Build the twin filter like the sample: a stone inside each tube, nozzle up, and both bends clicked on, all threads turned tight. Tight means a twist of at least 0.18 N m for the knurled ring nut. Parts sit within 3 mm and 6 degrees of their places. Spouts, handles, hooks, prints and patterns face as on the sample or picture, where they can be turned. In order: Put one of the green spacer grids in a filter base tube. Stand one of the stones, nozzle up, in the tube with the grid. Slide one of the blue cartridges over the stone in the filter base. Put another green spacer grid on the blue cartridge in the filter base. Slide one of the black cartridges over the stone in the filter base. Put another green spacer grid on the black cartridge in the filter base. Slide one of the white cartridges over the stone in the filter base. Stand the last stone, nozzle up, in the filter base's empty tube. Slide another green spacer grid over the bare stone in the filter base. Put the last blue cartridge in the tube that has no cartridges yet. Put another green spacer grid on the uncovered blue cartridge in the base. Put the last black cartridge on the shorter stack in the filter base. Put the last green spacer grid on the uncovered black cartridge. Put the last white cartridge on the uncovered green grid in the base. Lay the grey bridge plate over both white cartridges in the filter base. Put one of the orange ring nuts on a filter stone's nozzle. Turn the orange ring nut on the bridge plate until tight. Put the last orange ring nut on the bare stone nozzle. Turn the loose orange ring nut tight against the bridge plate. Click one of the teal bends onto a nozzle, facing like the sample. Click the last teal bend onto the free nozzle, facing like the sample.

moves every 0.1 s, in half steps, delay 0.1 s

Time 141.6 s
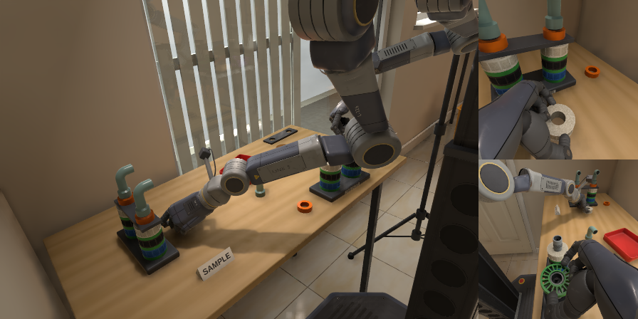C527 R577595459521580444406500465031t516516610i516578609m506545563r490543556l478542551e663535491 L449627418469580552586500551034t516486612i515418615m506456574r490460566l479461560e563568396

Lt500491501i502512498m500500497l501500497
Lt500490499i501510497m500500497r500500497l501499497
Lm500500497r500500497
Lm500500497l501500498
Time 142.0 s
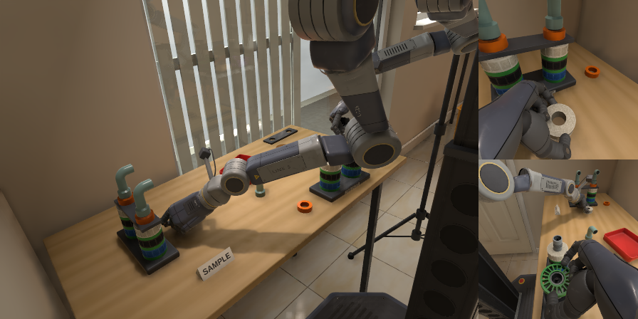C527 R577595459521580444406500465031t516516610i516578609m506545563r490543556l478542551e663535490 L449627418469580552586500551031t515485615i516421616m506456570r490460563l479461557e563568396

Lt501490498m500500497r500500497l500500498
Lt501490497m500500497l500500498
hold
R501504498 L501492498m500500497r500499497l500499498
R501514498 L503482499500502500500
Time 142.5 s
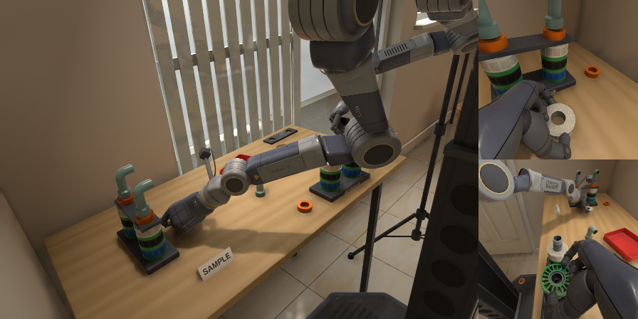C527 R577595459521580444406500465031t516516610i516578609m506545563r490543556l478542551e663535490 L449627418469580552586500551031t516484614i515421615m506456566r490460559l479460554e563568396

R501530498 L511474500500506500500
R501542498 L522470505500512500500t500491498m500499499r499499499l500499499
R501550498 L535468509500520500500
R501550498 L542468510500524500500
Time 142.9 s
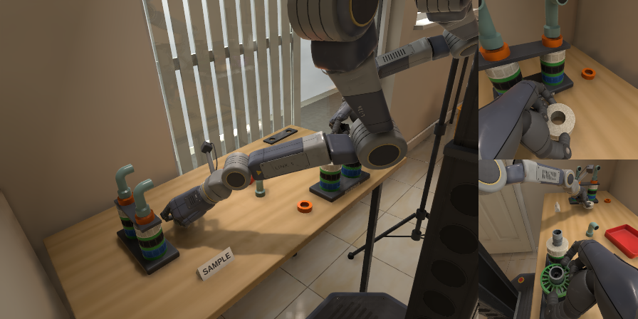C527 R577601459521580443406500465031t516516610i516578609m506545563r490543556l478542551e662538489 L452622418472580553588500547031t516484613i515421615m506456564r490459557l479459552e566568393

R499530497 L526480505500516500500i502510497m500499499r500498499e518494488
L508494501e507492525
Le501490538
R501498498 Le500488539
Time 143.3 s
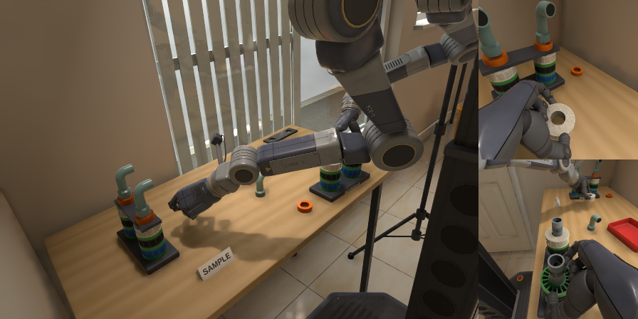C527 R577608458521580443406500465031t516516610i516578609m506545563r490543556l478542551e660542488 L458618420478580556593500537031t516484613i515421614m506455563r490457556l478458551e570566390

Le499486541
Rt500507499i501492498 L503498497500502500500e500488535
R501504498t500503499i501497499 L524490504500514500500e513492499
R501508498t500499501i500501501 L549480513502528501500e529496460
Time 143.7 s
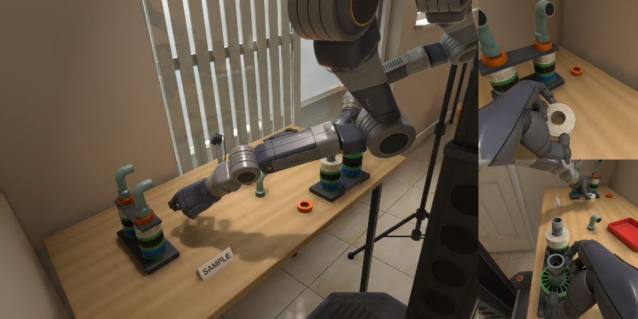C527 R577608459521580444406500465031t516516610i516578609m506545563r490543556l478542551e660542488 L458618420478580556593500537032t515484613i516421614m506455562r490457556l478458551e570564399

R499506497t500498503i500502503 L560476518502536501500t502491498i501509498
Rt499497506i499503506 L563476517500536500500
R498492504t500495508i499506509m500500501r500500501l500500501 L563478517501536498500e526488472
R495484511t500496506i500506508m500499505r500500503l500498503 L562478519501536498500e523484497
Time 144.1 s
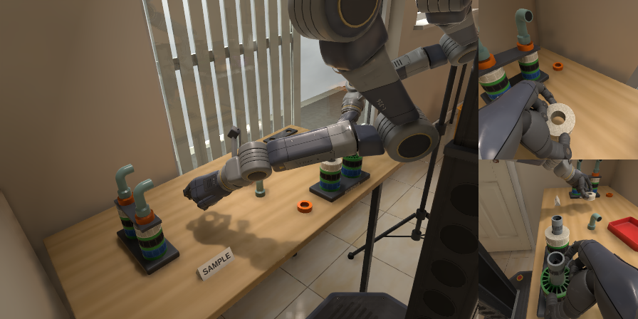C527 R577610458521580444406500465034t516514613i515580613m506545563r490543556l478542551e660542488 L471613424492580560599500513032t516484613i515421614m506455562r490457556l478458551e577562389

R489472524500502500500t500497503m500500506r500499504l501498505 L559476520500536500500e519482511
R485464535502504501500t499499499i500499498m500500506r500498507l501498506 L559476520500536500500e517482516
R479464548505510502500t499500496i500498496m500500506r500499504l500500503 L562476519500536500500t500491498e515482520
R474470559510516502500m500499505r500501503l500500503 L562476519500538500500e514484513
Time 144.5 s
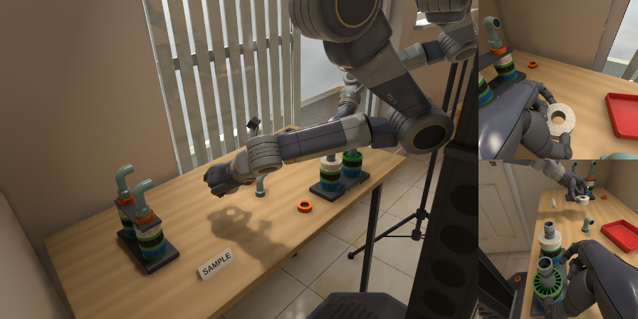C527 R574604464520580444406500466041t516509619i515586620m506545569r490541560l478540555e659540490 L485608429509580559599500485032t517484613i515421614m506455562r490457556l478458551e582558390

R470480568512524503500r500500502 L562476519501538498500e512488503
R466492572514530502500r500500502 L560478518501536498500e509490504
R465500574516532503500 L560478518501536498500e510490507
R464506576519532502500r500500501l501499501 L561476520501536498500e509488509
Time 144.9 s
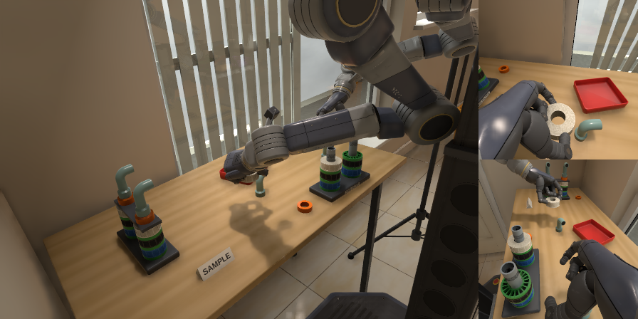C527 R568600477511584447402500480039t515510615i515584616m506544574r490541564l478540558e659538492 L498603433524580555592500461032t517484612i515421614m506455562r490457556l478458551e585555392

R463510573519532502500r500499501 L561476520502536501500e509488510
R463514573518532499500 L562478519502536501500e509488510
R462518571518532499500m500500501r500499501 L561476520500536500500e508488508
R461520573519532497500 L563476521501536498500e507488510
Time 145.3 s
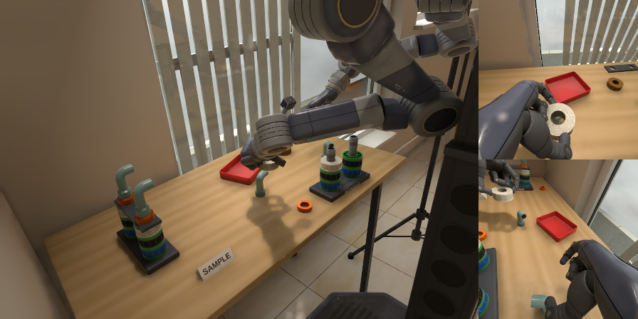C527 R559603497497591459400500507039t515510615i515584616m506544574r490540565l479539559e657538494 L514598438539580545576500434032t517484612i515421614m506455562r490457556l478458551e588552394

R462520571519532497500 L561476520501536498500e507488510
R464520572518532495500 L561476520501536498500e507486510
R463520573518532495500 L562476519500536500500e509486509
R461520573518532495500 L564476519500536500500e509484509
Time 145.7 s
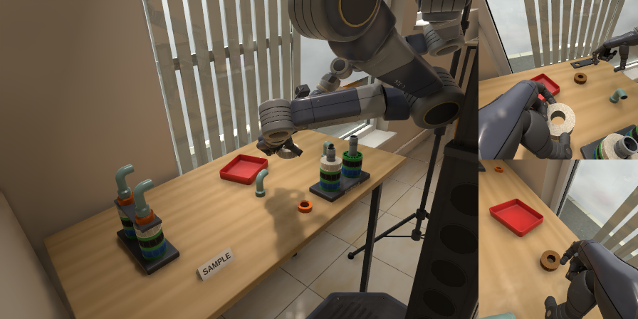C527 R550608514492596473405501532039t515510615i515584616m506544575r490540566l479539559e651537499 L528592443551580533555500416032t517484612i515421614m506455562r490457556l478458551e590548396

R461520573517532492500 L563478521500536500500e509484510
R461520573517532490500 L565480522501536498500t500491497e509484509
R460522570516532489500 L565486522501536498500e509486504
R460522570516532489500 L565490522500536500500e509478509
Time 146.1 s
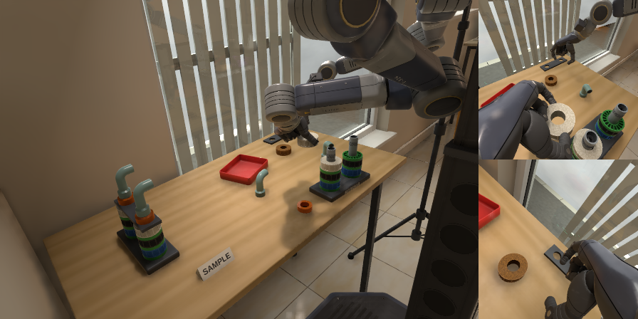C527 R541612532492599487416501553039t515510615i515584616m506544575r490540566l479539559e639538505 L543588448558580517529500404032t517484612i515421614m506455562r490457556l478458551e593544398

R465520563513530490500 L567494521500536500500e511478509
R471516555510526491500 L569498522501536498500e510482507
R480510539510518493500 L569500522501536498500e508484506
R488506523507512494500 L566498523502536501500e504490500
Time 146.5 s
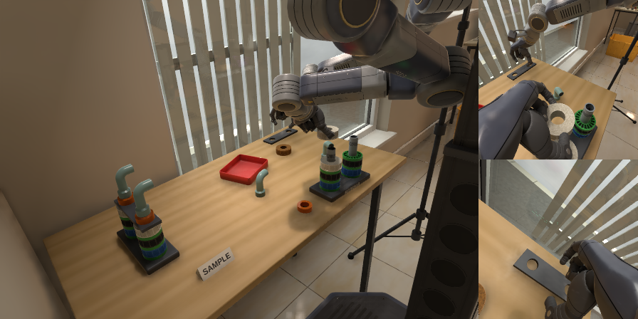C527 R534617547498600497429501571039t515510615i515584616m506544575r490540566l479539559e625541507 L558586452560580500501499400031t516484611i515421614m506455562r490457556l478458551e595540399

R494504508 L564500519502534501500e502500495
R497500501503502499500 L558504517500530500500e496514489
R501498498 L546508514500524500500e492522488
L533512510500516500500e489526486
